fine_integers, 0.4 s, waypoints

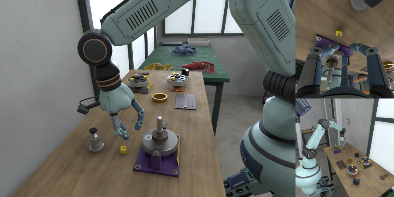R 462 72 70, -21 -8 -97, -18 -98 12, 34, tips 0 -25 147, 21 12 147, -23 13 147. Base. Camera 388 514 388, 3 -90 -44, -100 -1 -3
46176,7160,7039,30130,-2898,-3064,3410,0,-2478,14676,2081,1244,14674,-2275,1283,14689,0,0,0

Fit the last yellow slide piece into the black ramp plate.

47136,9322,5073,30213,-3850,-3212,3386,0,-2533,14606,2094,1245,14670,-2269,1275,14694,-9,-27,0
